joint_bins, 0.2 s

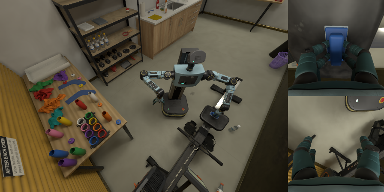R joints 57 94 -55 135 93 -90 -48, 328 -329 770, 0 0 -100, 0 100 0, 112, tips 19 -66 131, 19 66 131, -19 66 131, -19 -66 131. L joints 10 78 -47 97 71 -56 -24, 343 449 509, -1 0 -100, -74 67 1, 23, tips 18 20 130, 19 -19 131, -19 -19 131, -19 20 131. Torso joints 490. Base. Camera 962 -418 1869, -55 -7 -83, -5 100 -5

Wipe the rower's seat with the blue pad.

128 128 128 128 128 128 128 255 128 128 128 128 128 128 128 128 128 128 128 128 120 136 124 151 122 134 148 18 128 128 128 128 128 128 128 128 128 128 128 128 128 128 128 128
